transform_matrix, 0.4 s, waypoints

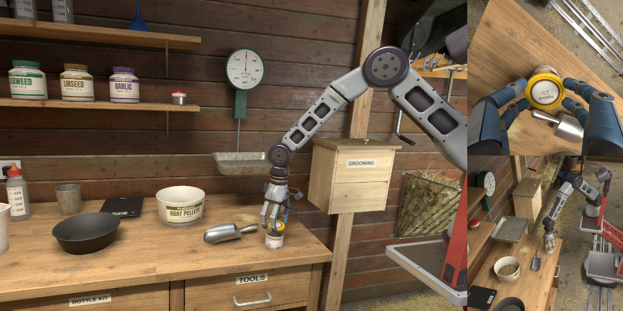R 572 460 87, 1 0 -100, -64 77 0, 55, tips 19 -35 146, 18 36 146, -18 36 146, -18 -36 146. Base. Camera -234 833 520, 94 -25 -22, -24 -97 4
matrix: -0.770 -0.638 0.006 0.572 -0.638 0.770 0.003 0.460 -0.006 -0.002 -1.000 0.087; gripper: 0.055; thumb: 0.019 -0.035 0.146; index: 0.018 0.036 0.146; middle: -0.018 0.036 0.146; ring: -0.018 -0.036 0.146
base: 0.000 0.000 0.000

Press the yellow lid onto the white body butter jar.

matrix: -0.770 -0.638 0.006 0.569 -0.638 0.770 0.002 0.459 -0.006 -0.002 -1.000 0.067; gripper: 0.041; thumb: 0.019 -0.010 0.139; index: 0.020 -0.001 0.134; middle: -0.016 -0.001 0.134; ring: -0.016 0.000 0.135
